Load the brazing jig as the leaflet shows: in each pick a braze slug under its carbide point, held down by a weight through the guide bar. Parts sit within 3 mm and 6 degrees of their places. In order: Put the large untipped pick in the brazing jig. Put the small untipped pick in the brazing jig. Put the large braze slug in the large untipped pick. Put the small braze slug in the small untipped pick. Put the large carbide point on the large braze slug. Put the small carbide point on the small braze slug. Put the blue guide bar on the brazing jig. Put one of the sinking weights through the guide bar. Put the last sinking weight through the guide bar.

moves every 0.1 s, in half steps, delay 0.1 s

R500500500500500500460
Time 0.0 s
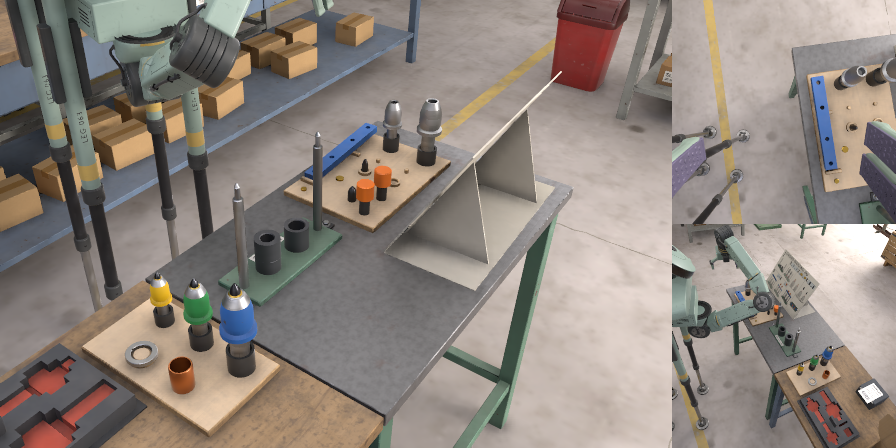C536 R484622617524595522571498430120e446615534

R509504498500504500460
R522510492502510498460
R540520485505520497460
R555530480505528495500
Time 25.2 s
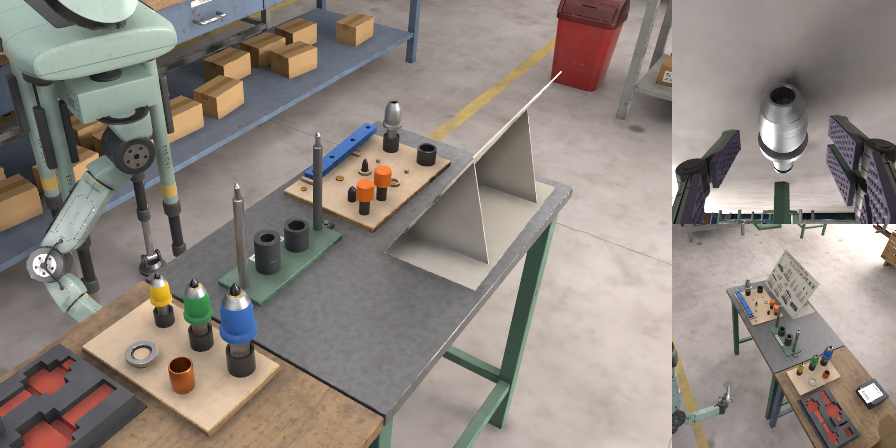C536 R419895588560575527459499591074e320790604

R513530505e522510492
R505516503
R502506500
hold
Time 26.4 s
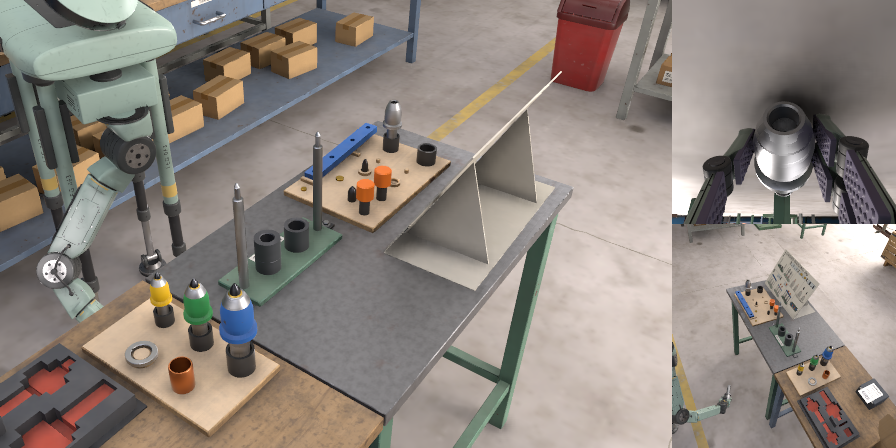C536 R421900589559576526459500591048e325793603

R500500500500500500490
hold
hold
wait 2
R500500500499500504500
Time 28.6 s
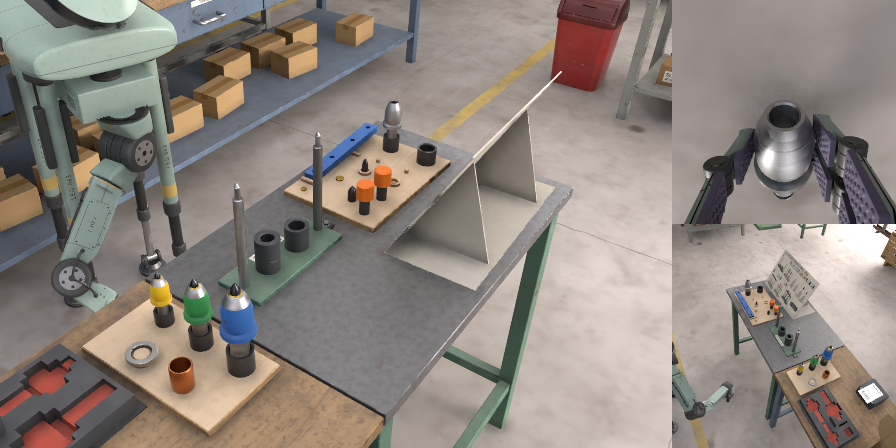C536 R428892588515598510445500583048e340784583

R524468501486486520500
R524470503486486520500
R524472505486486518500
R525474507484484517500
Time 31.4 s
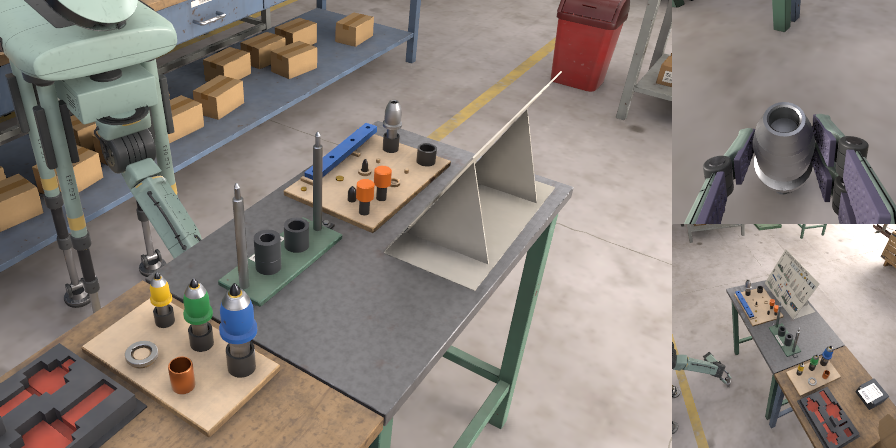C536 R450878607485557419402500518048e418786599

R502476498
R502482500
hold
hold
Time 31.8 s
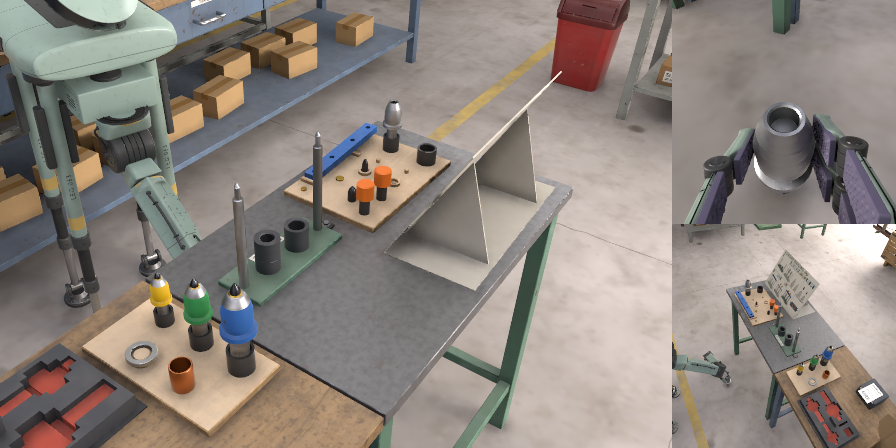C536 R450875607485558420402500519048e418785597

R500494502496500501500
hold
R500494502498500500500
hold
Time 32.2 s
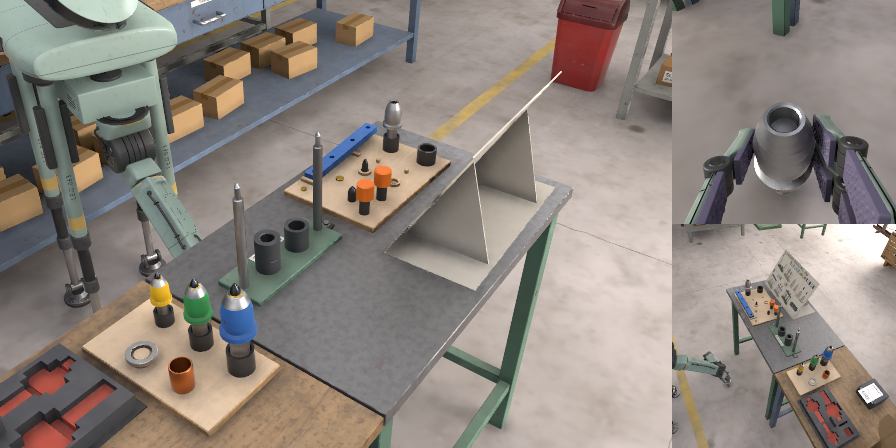C536 R450875607484557419402500519048e418785598

R502490500
R502482500e500486498
R502472500e500474500
R500462500e500466500
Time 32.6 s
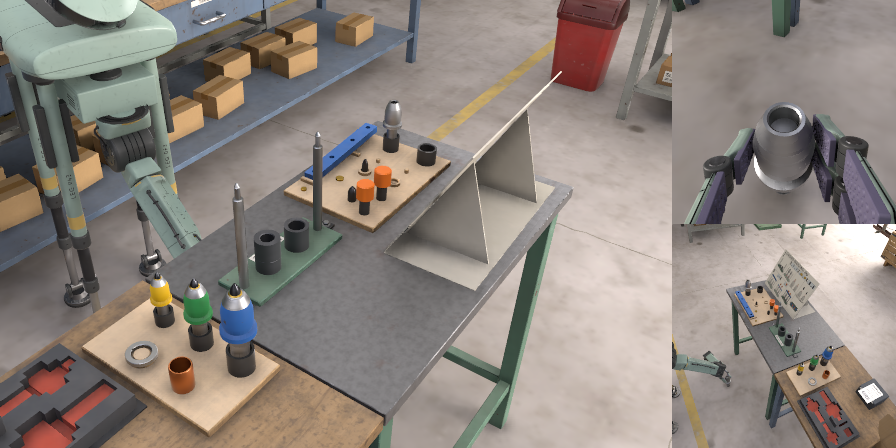C536 R450873607485557419402500519048e418784598

R500456502e500460500
R502448502e500456498
R502442502e501452494
R500442502e501452494
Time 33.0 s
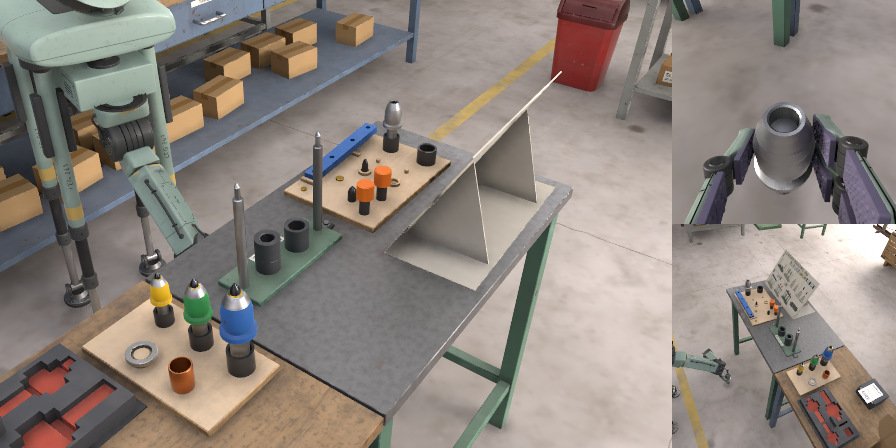C536 R450865607485557419402500519048e418777598

R500452500e500456498
R502454500e502456500
R502452502e502456500
R502456502e502458500
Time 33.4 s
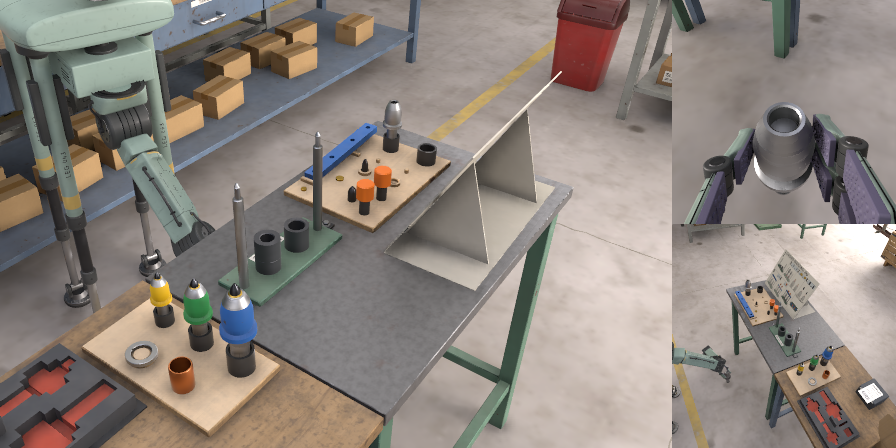C536 R450855607485557419402500519048e418767597

R500454502e500458498
R500458502e500460500
R500454502e500458500
R502454500e500458500
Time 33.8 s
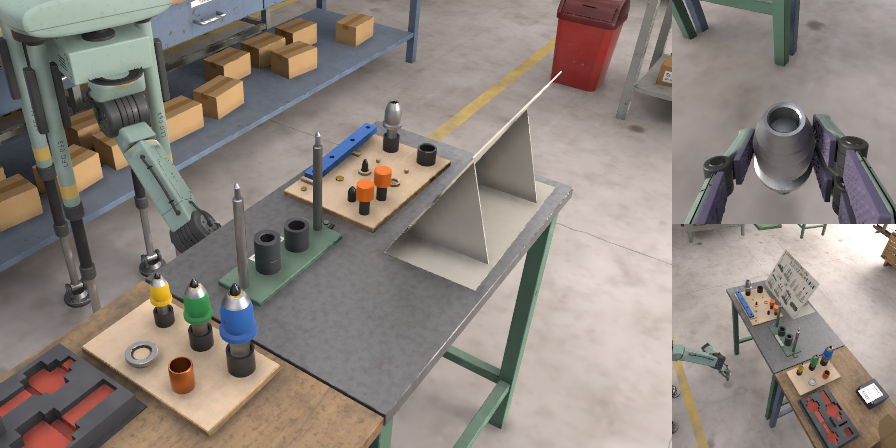C536 R450847607485557419402500519048e418759597

R502454502e500458500
R502450502e500456498
R500452502e500456498
R500454500e500456498
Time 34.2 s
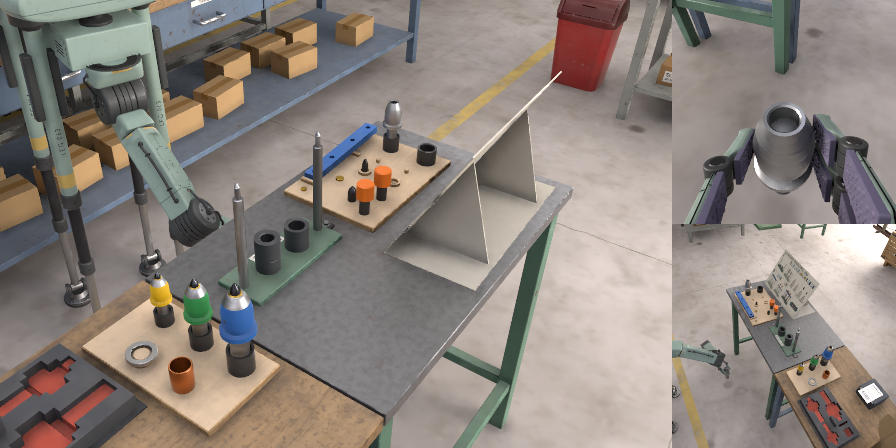C536 R450837607485557419402500519048e418750597

R500456502e502458500
R502454502e502458500
R502454502e500458500
R502454500e500458498
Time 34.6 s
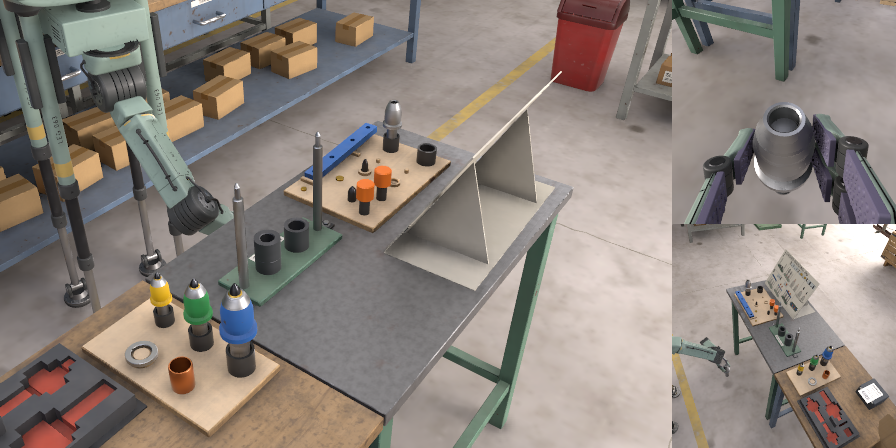C536 R450829607485557419402500519048e418741597

R500456502e500460498
R500454502e500458498
R500456502e500458500
R500454502e500458500
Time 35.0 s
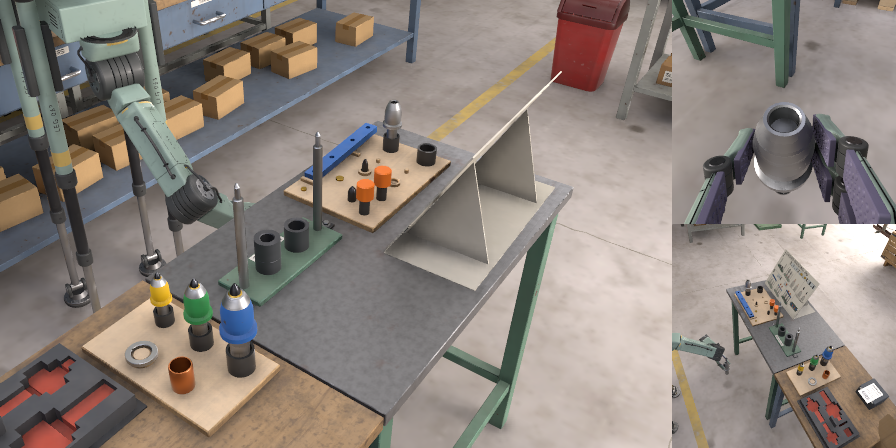C536 R450821607485557419402500519048e418733597

R502454502e500458500
R502454502e500458500
R502454500e502458500
R500456500e502458500
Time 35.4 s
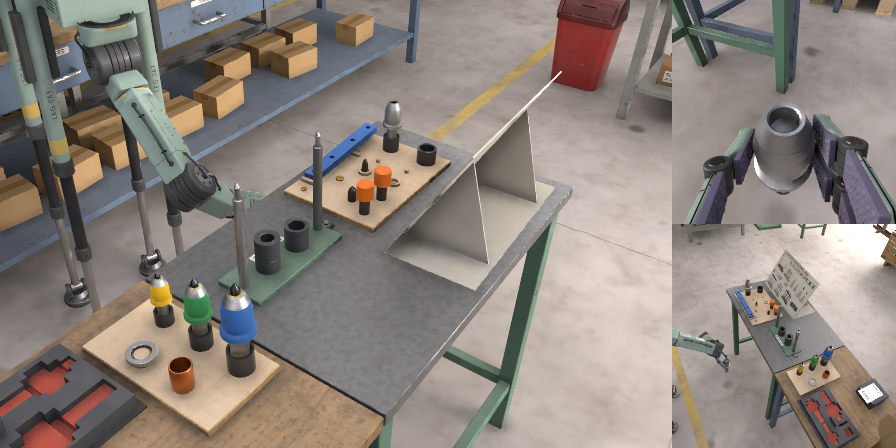C536 R450812607485557419402500519048e418724597

R500460502e502460502
R500470502e501466504
R500476502e499476504
hold
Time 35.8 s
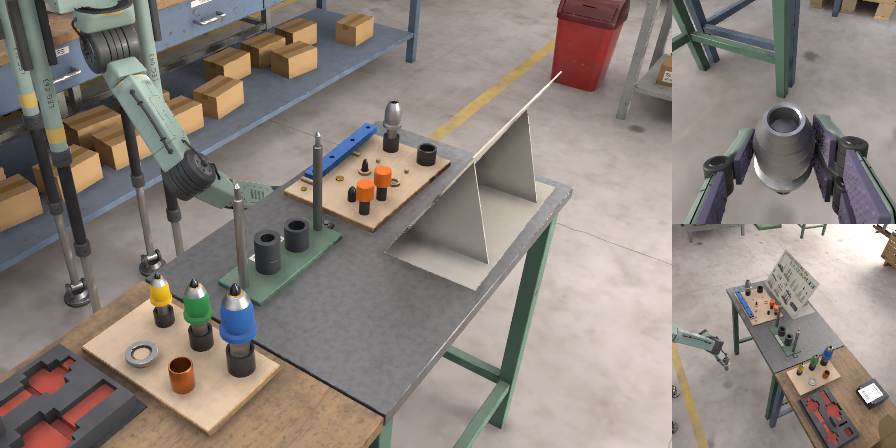C536 R450806607485557419402500519048e418716598

hold
hold
hold
hold
R500478498
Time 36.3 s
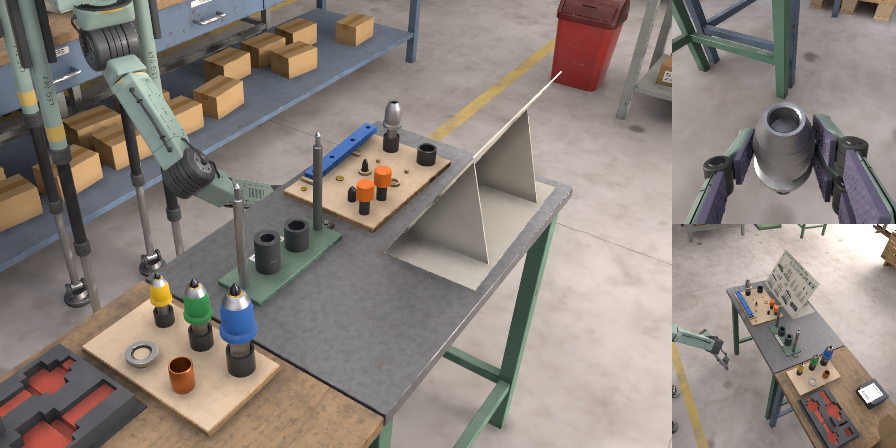C536 R450805607485557419402500519048e418715598

R497460493498498500500
R497440485498496500500
R496426481500496502500
R494410476498494502500
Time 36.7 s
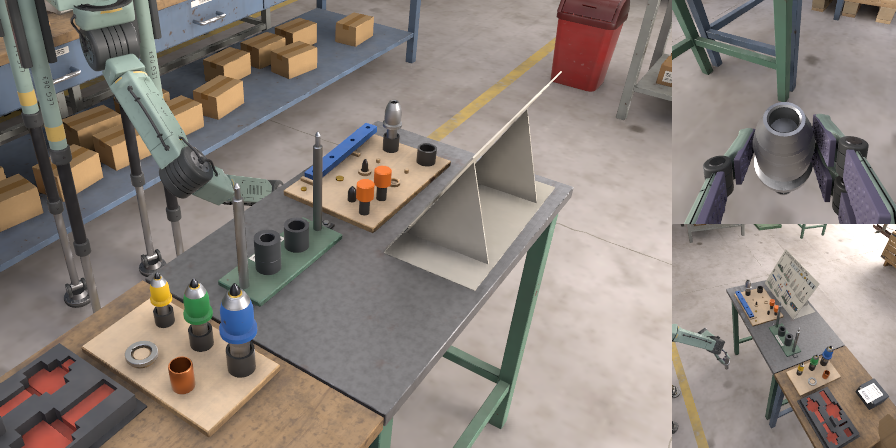C536 R449799605486557419401500517048e417712593

R491398474498494500500e497432444
R491392472498492500500e510410447
R492390470498494502500e518398453
R493392472498494502500e512400460
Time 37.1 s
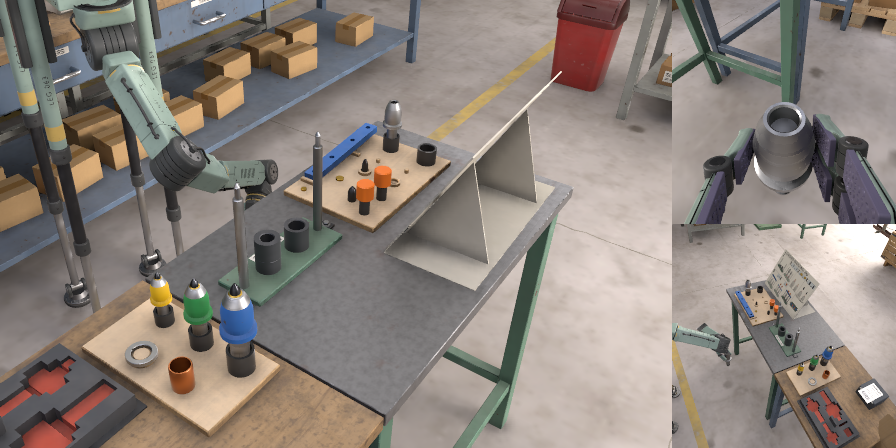C536 R448779600491558419401500512048e416697582

R493390472498494502500e503398462
R493388472496492499500e495398464
R491388472496492499500e484402466
R491388472498494502500e474406468
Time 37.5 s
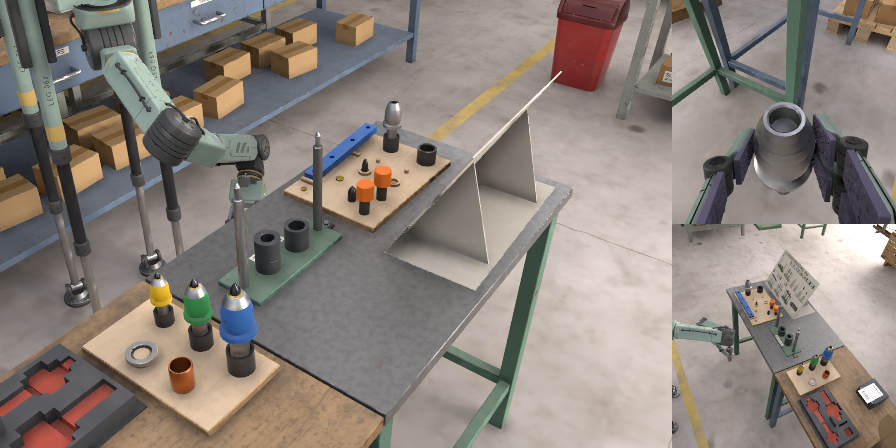C536 R446758594495558419400500506048e417676573

R494388470498494502500e469400471
R493392472496494499500e478380486
R491390472496492499500e471376492
R491388472498492500500e449388490
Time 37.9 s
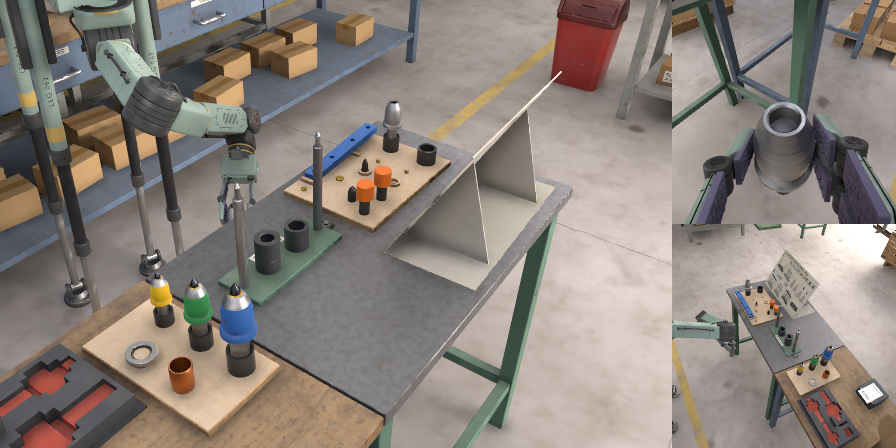C536 R444736587499558419400499501048e411654567

R491390472498492500500e436402491
R493392472496494499500e433406497
R493390472496494499500e424414501
R493392472498492500500e412430503
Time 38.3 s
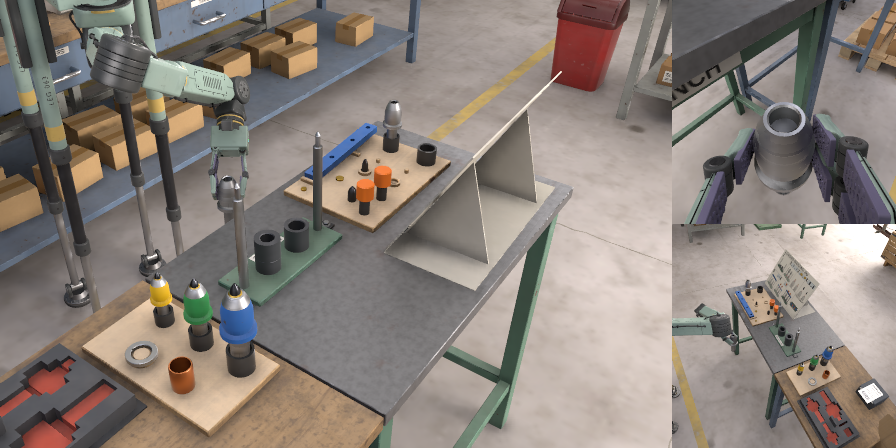C536 R443713581503558419400499495048e397632566

R492392470498492500500e407432508
R494390468496492499500e404446510
R496390471496492499500e404462510
R499390465496490499500e405492504
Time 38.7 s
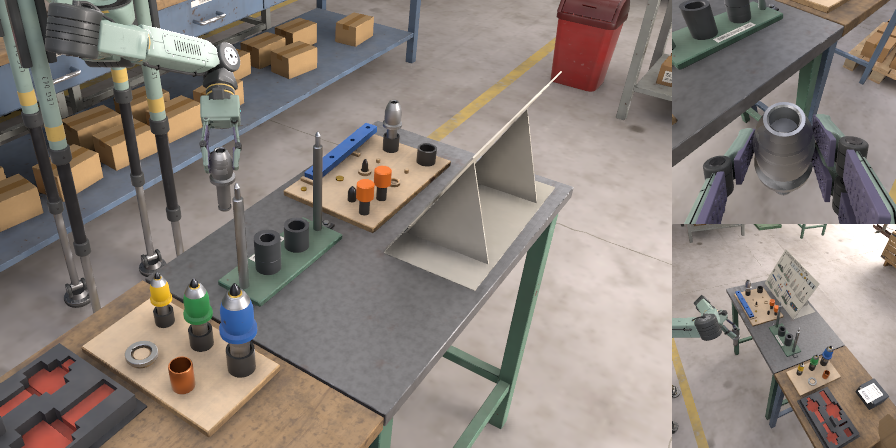C536 R441692575508559420401499490048e377618566

R504394458496490499500e414498503
R512400451496488497500e420492511
R521406447496484497500e432494513
R530416443496480499500e446528493
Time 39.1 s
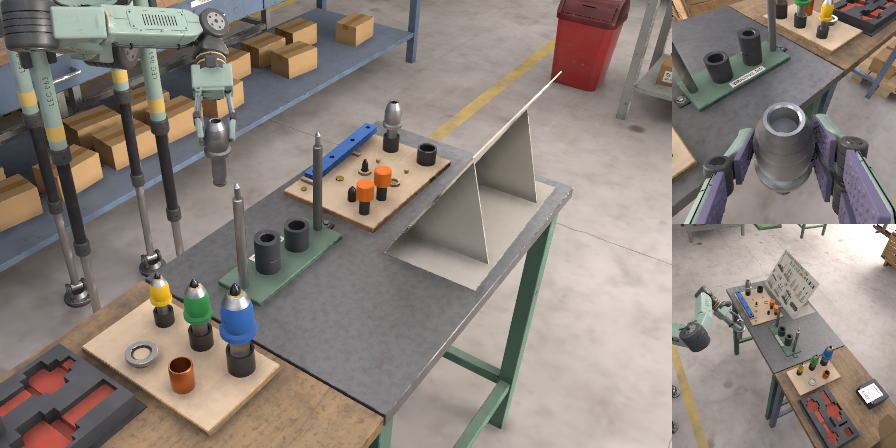C536 R442670566514559421402499482048e358617568

R539428436498476500500
R548446432498472498500
R554456431496470497500
R560472432498470500500
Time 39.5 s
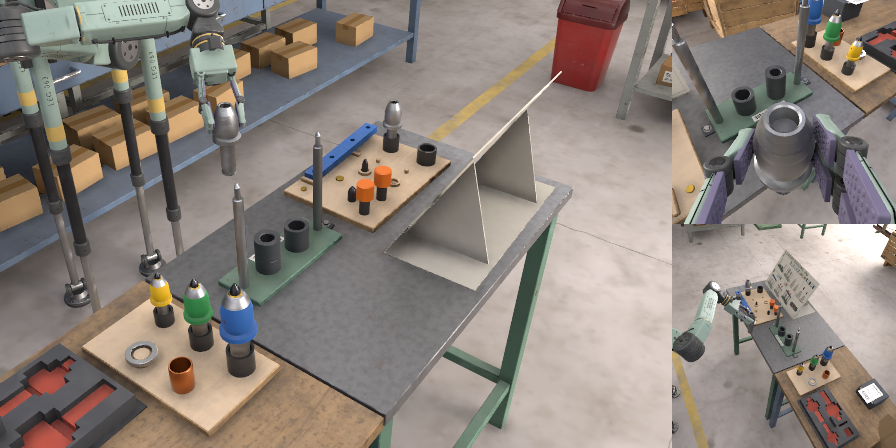C536 R450656552528559424406499465048e349622567

R565482429498470500500
R567490430498470498500
R566492434498472498500
R568492434498470498500
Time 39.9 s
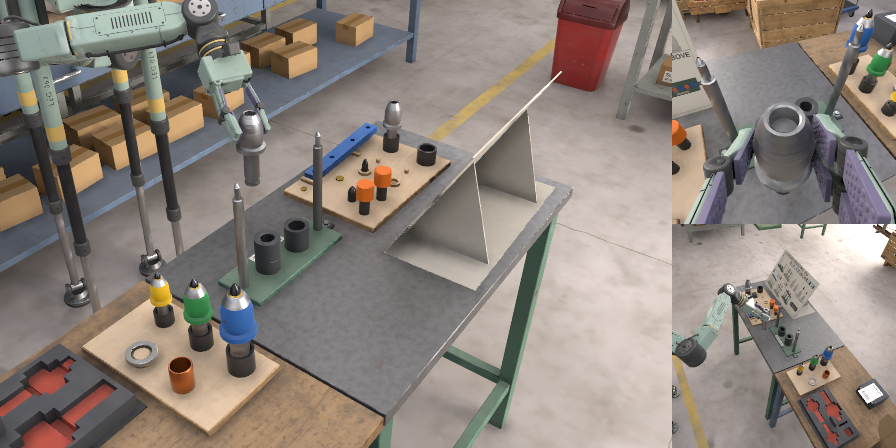C536 R463654537543559432416499446048e349629564

R565494439498470498500
R552494453498476498500
R539492467498480498500
R529494479498484498500
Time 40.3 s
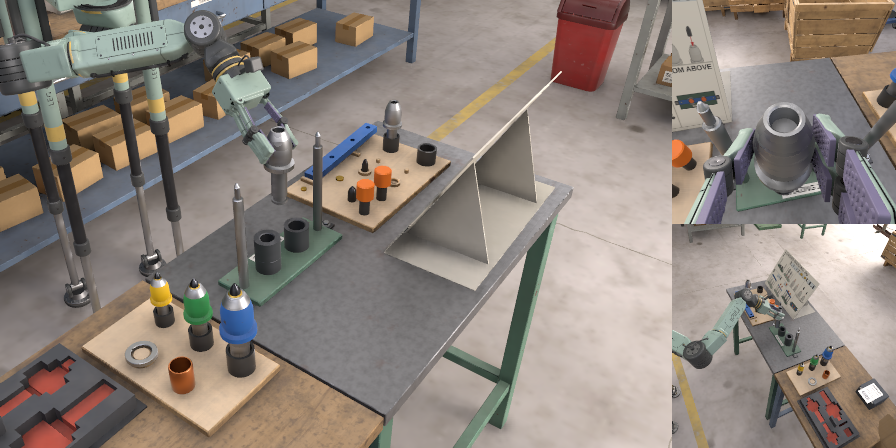C536 R477654523556559442428499430048e354636561

R519498485
R514502493498496498500
R511508496
R506514499
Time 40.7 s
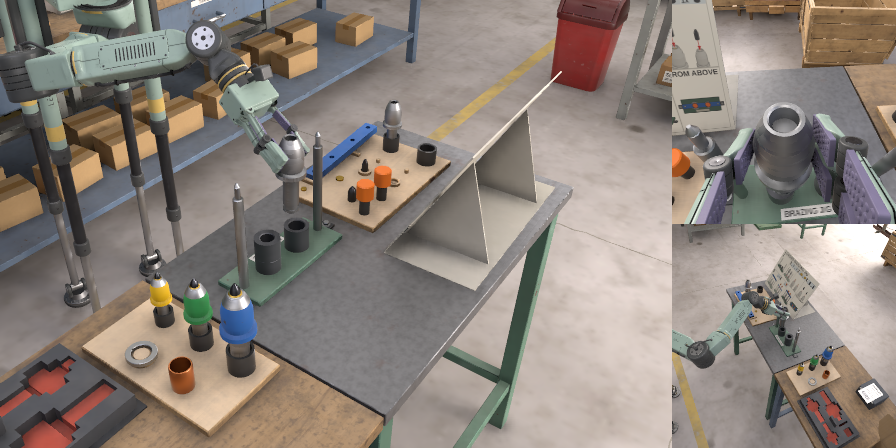C536 R481656519560559446434499425048e357638560

R502514502
R497504504
hold
hold
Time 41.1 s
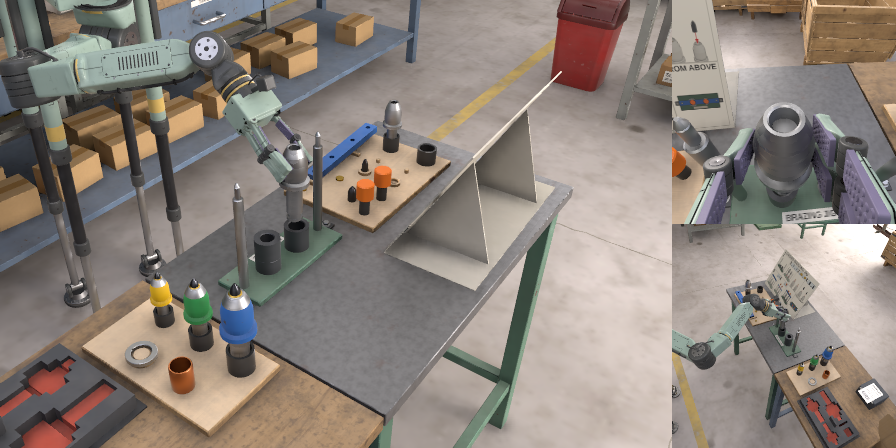C536 R482660518560559446434499425048e357641560

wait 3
R497490504
hold
R497490504
hold
hold
R498494502
R500498500
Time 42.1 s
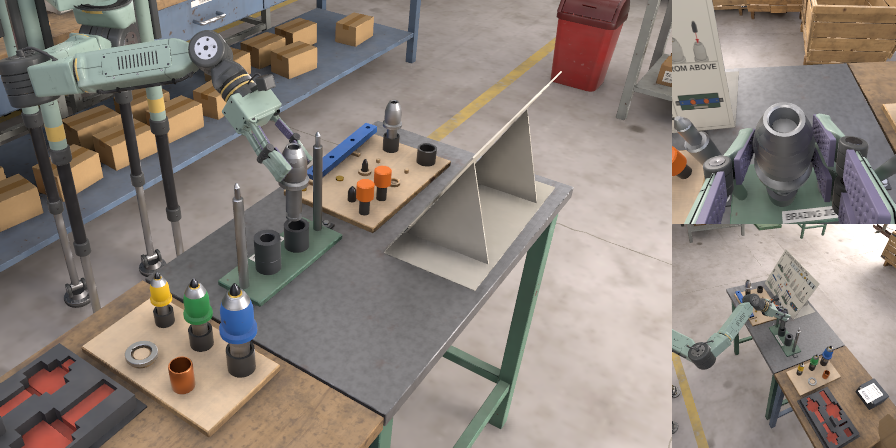C536 R482659518560559446434499425048e357641560

R502502500
R502502500
R500502502500500498500
R500502502
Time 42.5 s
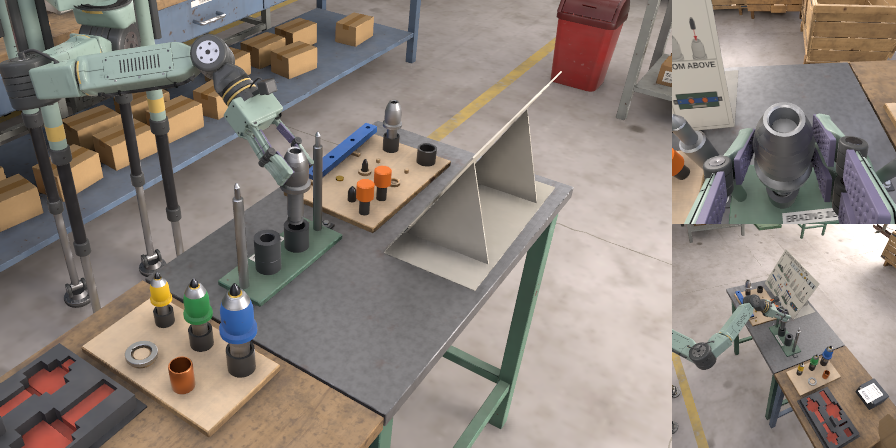C536 R483661518560559446434499425048e357641559

R500504502498500498500
R498504502
R498504502
R498502502
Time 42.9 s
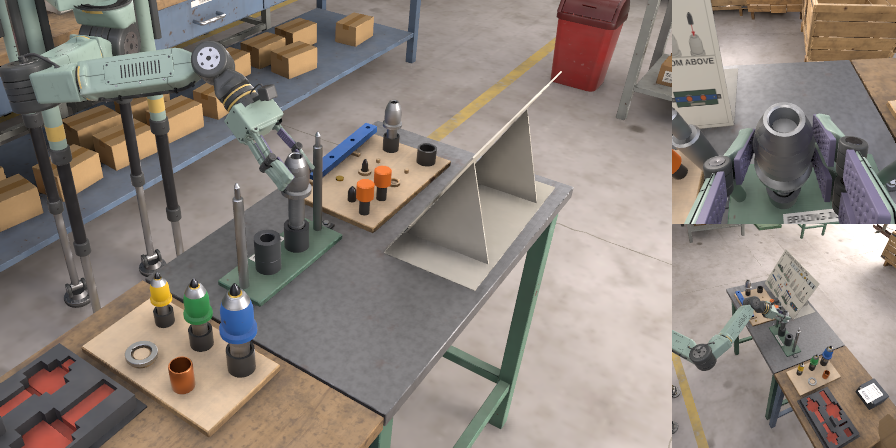C536 R483664518561558446434499425048e357643559

R497502504
R497504504
R497504504
R498504502
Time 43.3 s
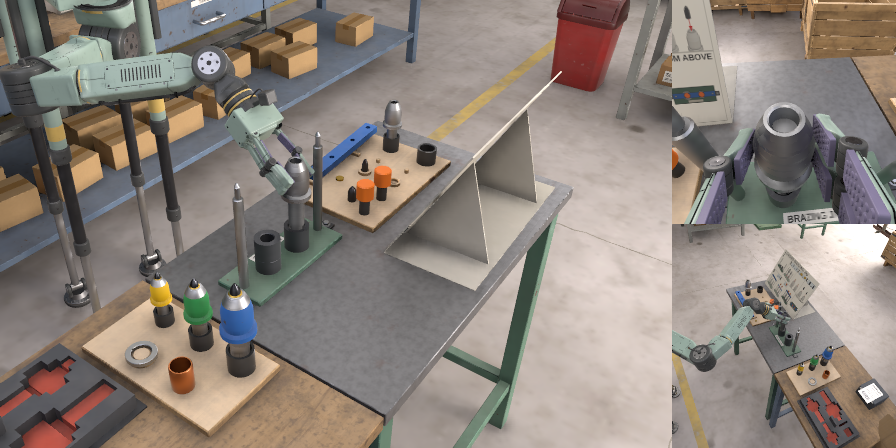C536 R483666518561558446434499425048e357644559

R498502502
R497502504
R497504504e500500500
R497504504e496498501
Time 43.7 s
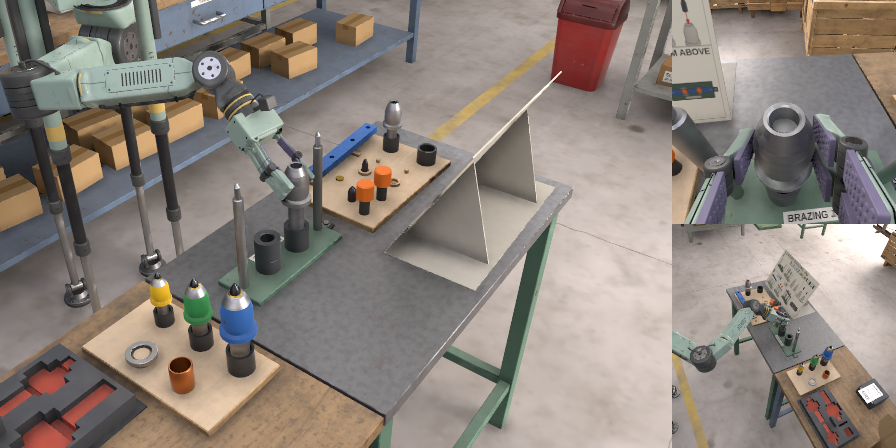C536 R483669518561558446434500425048e357646559

R498502502
R498502502
R498504502
R497504504
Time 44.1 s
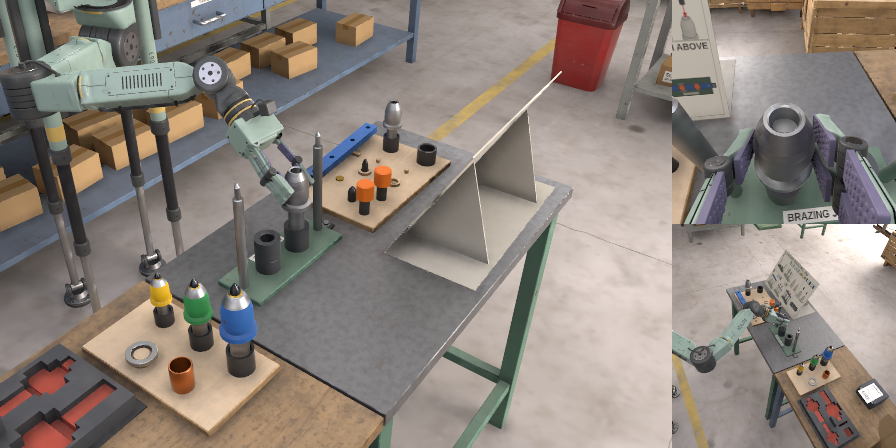C536 R483671518561558446434499425048e356646559

R497502504
R497502504
R498504502
R498502502
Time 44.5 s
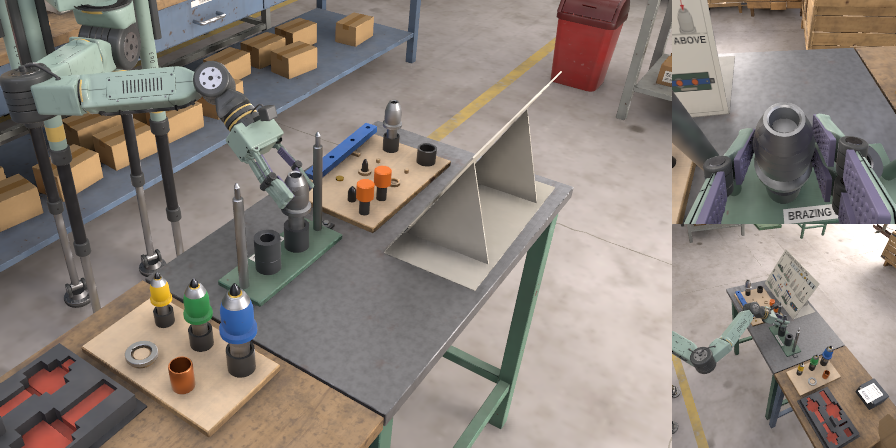C536 R483674518561558446434499425048e356648559

R498498502
hold
hold
R499492504500500500512
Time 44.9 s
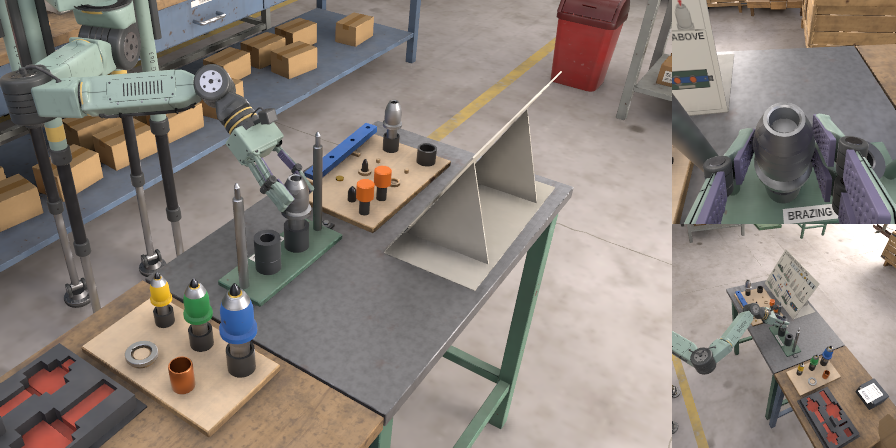C536 R483675518561558446434499425048e356649559

R500496502
hold
hold
hold
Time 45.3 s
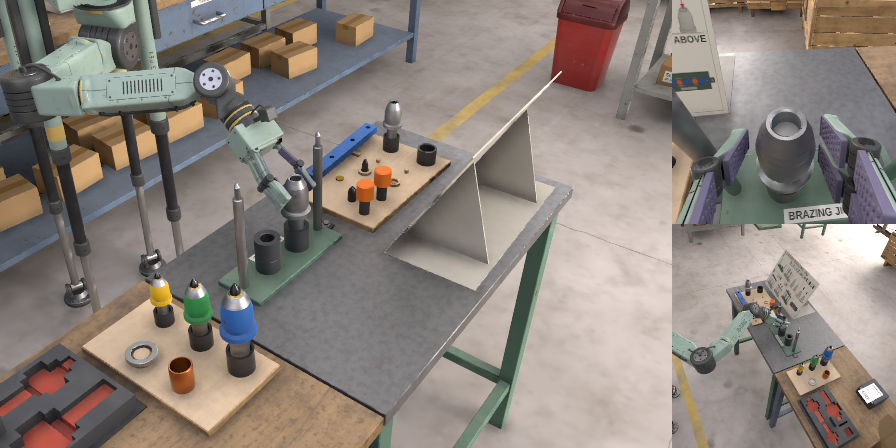C536 R483674518561558446434499425060e356648559

hold
hold
hold
R500504500
R500506498
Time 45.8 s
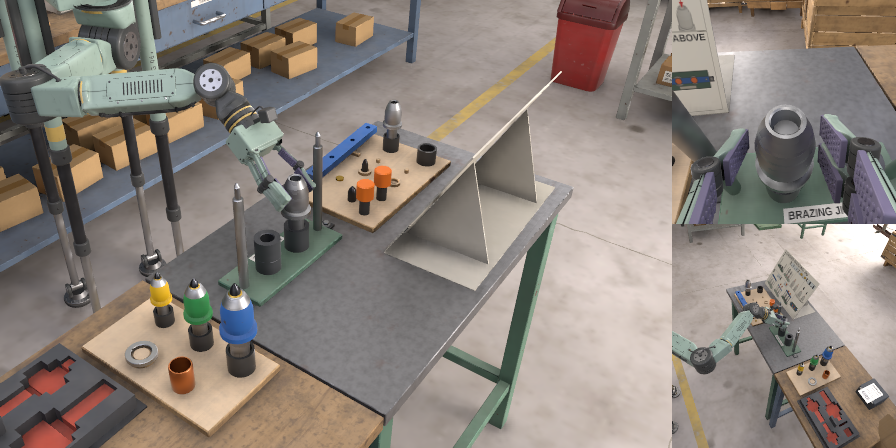C536 R483674518561558446434499425060e356649559

hold
hold
hold
R490488510
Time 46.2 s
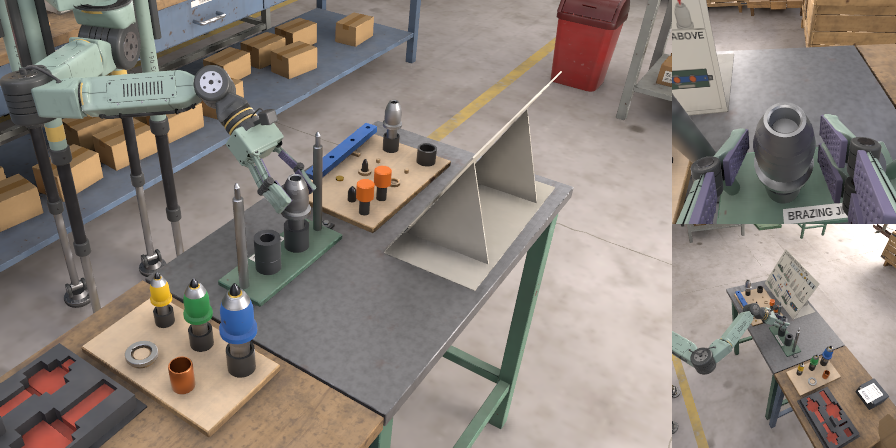C536 R483675518561558446434499425060e356649558

R478478520
R468470528
R468466537502498500500
R479472555504496503500
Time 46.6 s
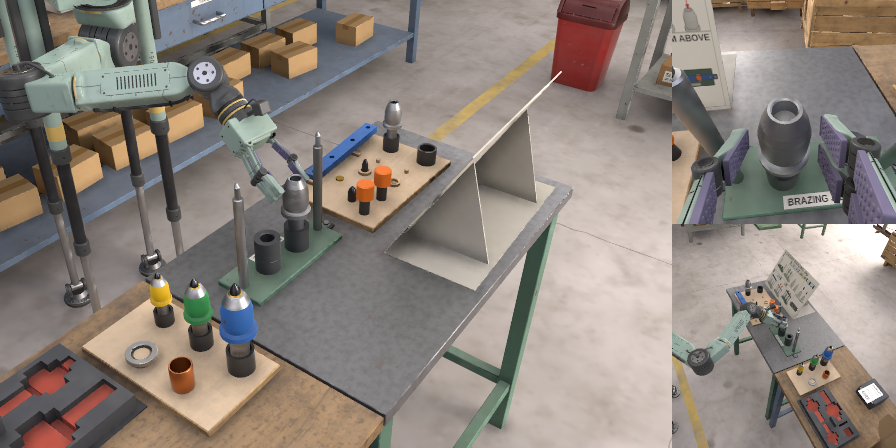C536 R479671521561558446434499425060e352647559

R491478576503492505500
R504484595505490507500e501468504
R510486606505488507504e511464504
R515488611507488507500
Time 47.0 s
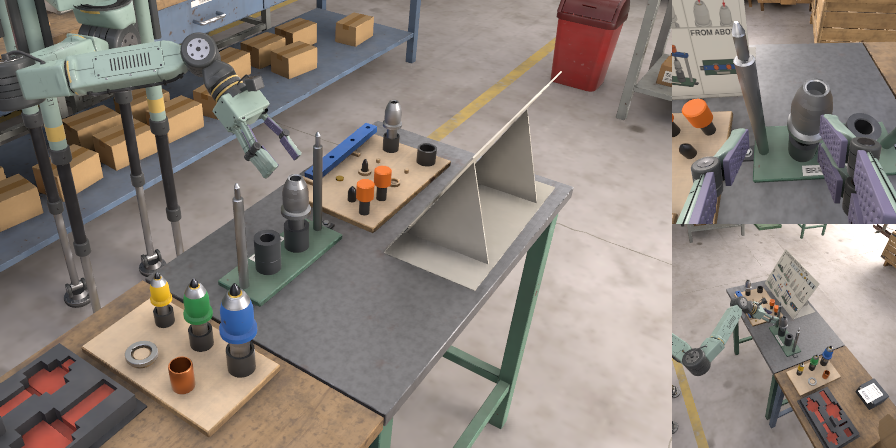C536 R476666537562561450438499422060e349642561

R518490614507486507500
R521492612507486507500
R519494610505488507500
R521494610504488509500
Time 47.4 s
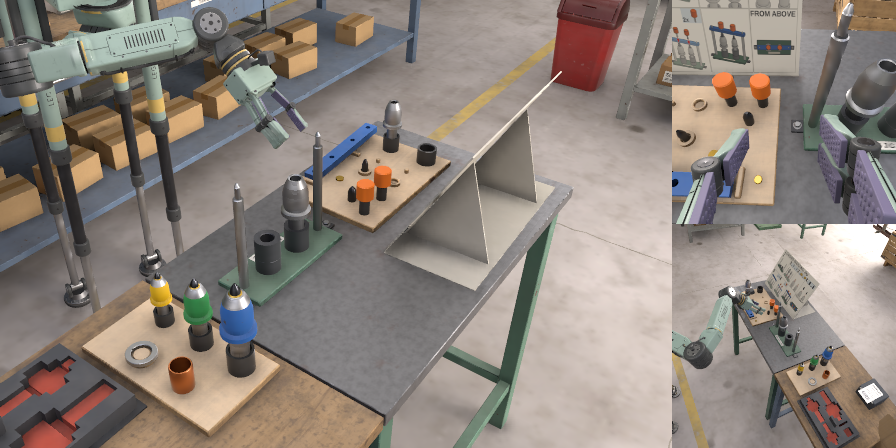C536 R479664560563566459445500416061e355636561

R523494613504486509500
R523494613507486507500
R523496609507488507500
R524496607504488509500
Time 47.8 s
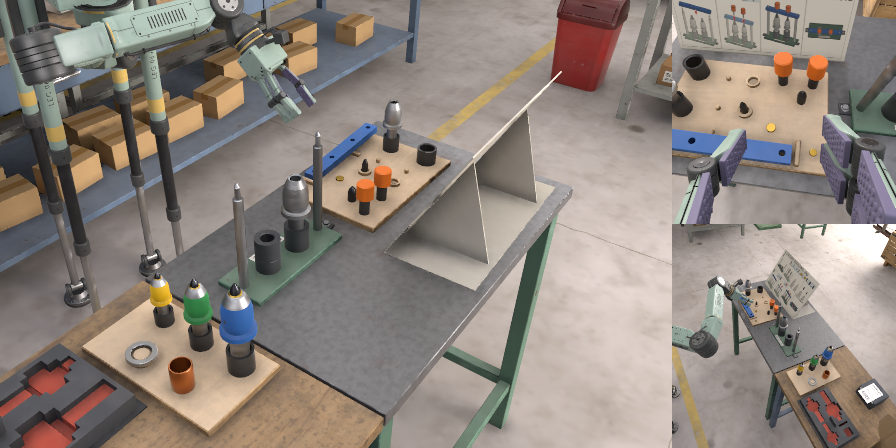C536 R484663584562571467453499412064e366630562

R525496609504488509500e584484510
R525496611505488507500e594506508
R525496609505488507500e595500517
R527496609502486509500e593488527
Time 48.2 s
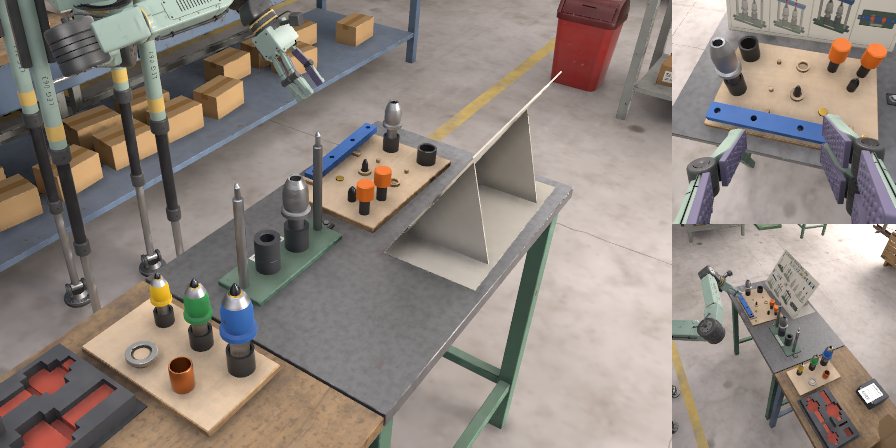C536 R488662607560575474461500408064e384626564

R530496608502486509500e602506530
R528498607504488509500e601510536
R526498605505488507500e589496544
R522496604503488507500
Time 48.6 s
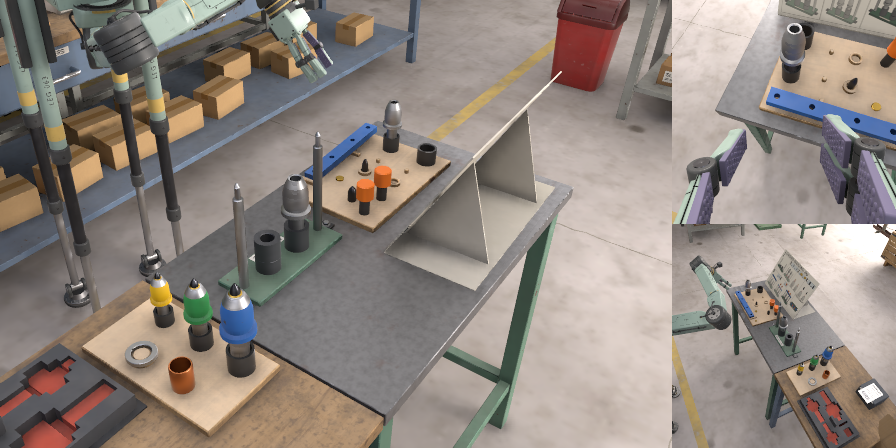C536 R494661630557580481469500405064e405626571

R519496598503488507500e578498550
R514498574501492506500e568520538
R509500547502494502500e546520525
R506498524502496500500
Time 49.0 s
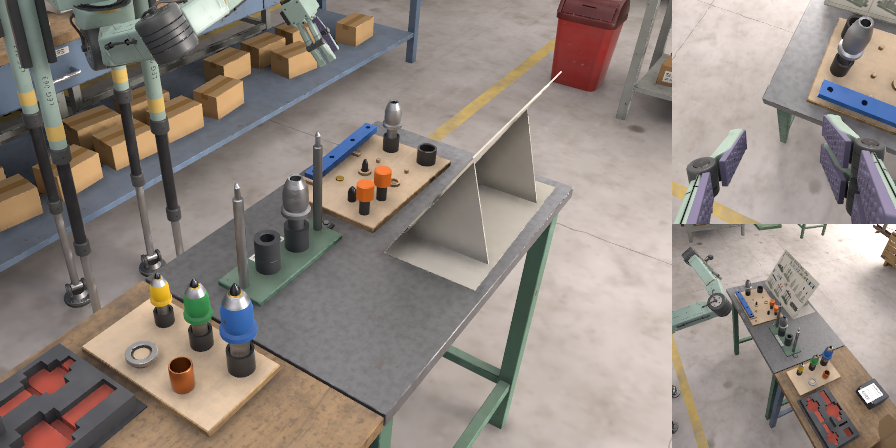C536 R498661650554583486477499403064e421626581

R501498506
hold
R500500500
hold
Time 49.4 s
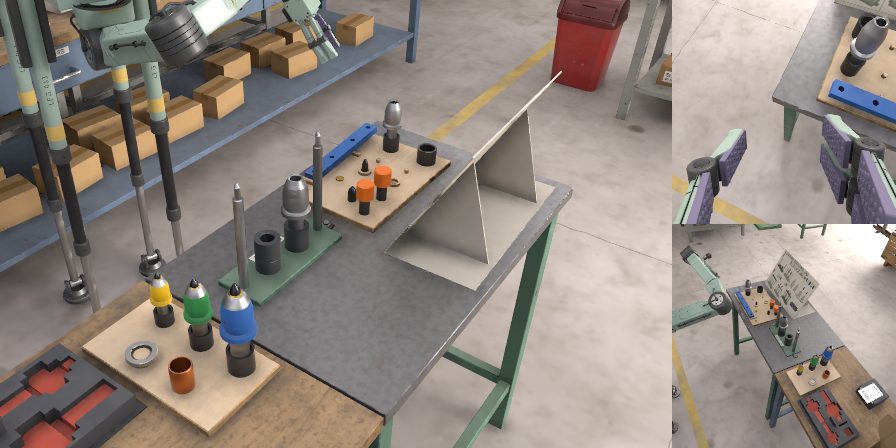C536 R499660653554583488478500402064e424627582

hold
hold
R500498500
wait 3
B503500500
B513500500
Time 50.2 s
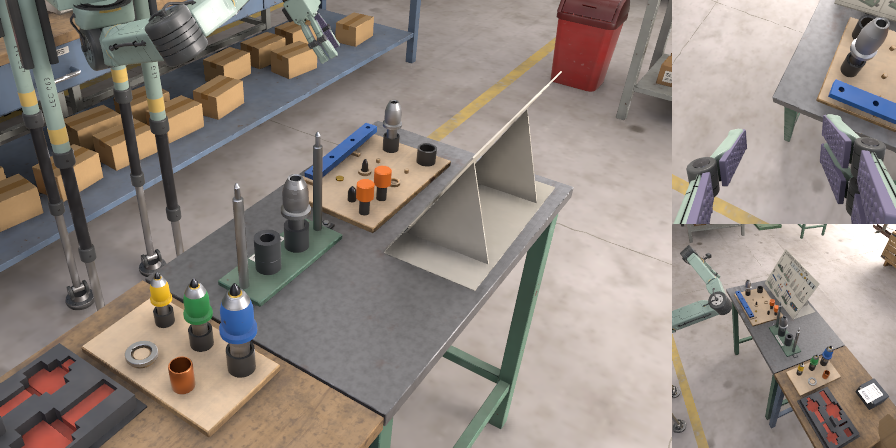C536 R499660653554583488478500402064e424627582

B527500500
B541500500
B552500500
B559500500
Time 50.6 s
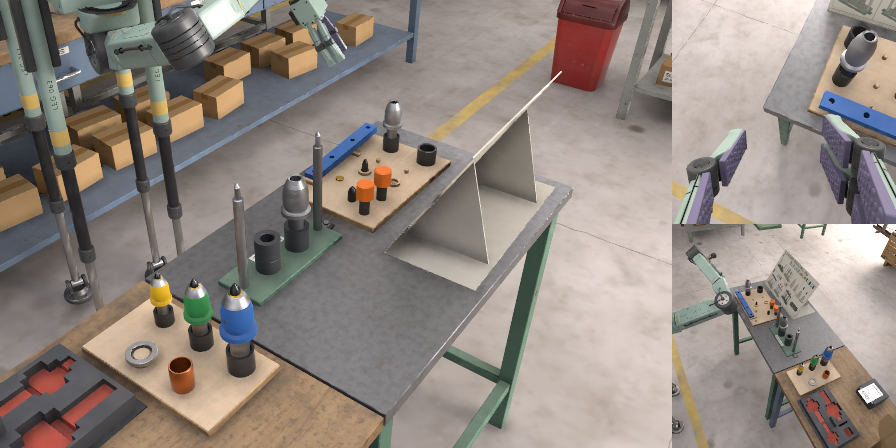C536 R505660645555583488478500402064e430627574

B563500500
B562500500
B556500500
B548500500
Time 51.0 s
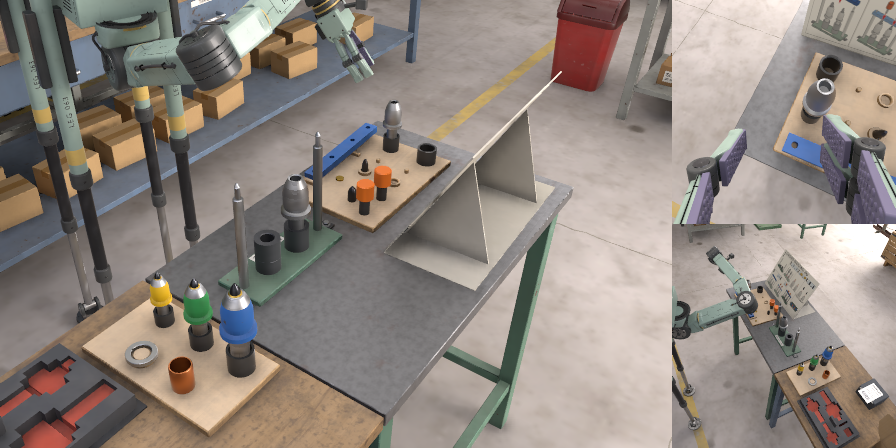C536 R521660624554583488478500402064e445627553

B539500500
B526500500
hold
hold
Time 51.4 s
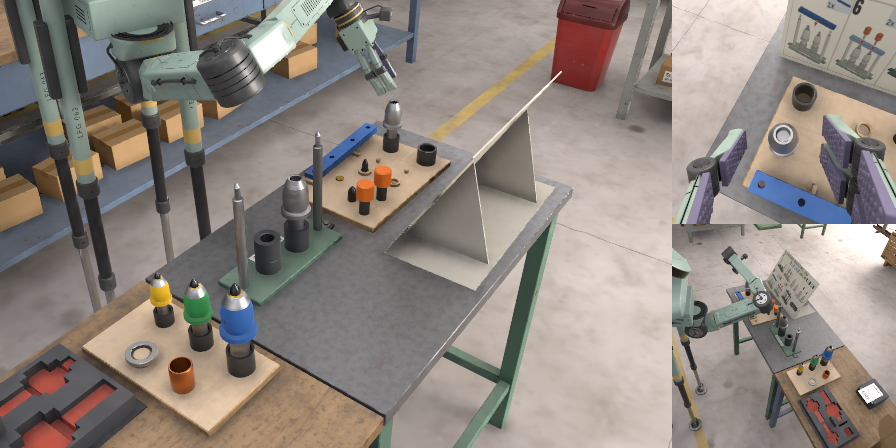C536 R531661610554583488478500402064e456627540

hold
hold
hold
hold
